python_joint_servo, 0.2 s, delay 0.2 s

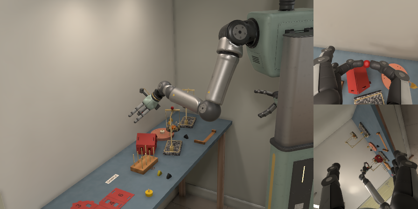R joints -35 45 -27 124 -9 1 -134, 313 -64 223, 56 75 -34, -61 10 -79, 126, tips 0 -75 145, 23 74 147, 0 74 147, -23 74 147. L joints -19 22 26 107 -1 -62 129, 436 621 214, 43 55 -72, 76 -65 -4, 11, tips 0 17 128, 23 -80 144, 0 -12 130, -23 -79 145. Torso joints 883. Base. Camera -1167 870 871, 91 -20 -35, -23 -97 -5
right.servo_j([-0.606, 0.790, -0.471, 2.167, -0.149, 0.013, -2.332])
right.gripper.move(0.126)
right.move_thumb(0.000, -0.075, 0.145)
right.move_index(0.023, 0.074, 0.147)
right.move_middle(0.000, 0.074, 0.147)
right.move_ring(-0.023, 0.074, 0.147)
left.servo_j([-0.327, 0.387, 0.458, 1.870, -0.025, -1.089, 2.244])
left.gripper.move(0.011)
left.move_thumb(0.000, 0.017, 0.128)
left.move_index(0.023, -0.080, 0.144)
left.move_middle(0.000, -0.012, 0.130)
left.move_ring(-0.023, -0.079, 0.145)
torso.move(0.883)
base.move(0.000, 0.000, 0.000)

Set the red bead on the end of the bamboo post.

right.servo_j([-0.606, 0.789, -0.472, 2.165, -0.150, 0.014, -2.332])
left.servo_j([-0.340, 0.453, 0.277, 2.027, 0.049, -1.153, 2.195])
left.gripper.move(0.000)
left.move_thumb(0.000, 0.014, 0.127)
left.move_middle(0.000, -0.008, 0.128)
left.move_ring(-0.023, -0.080, 0.144)
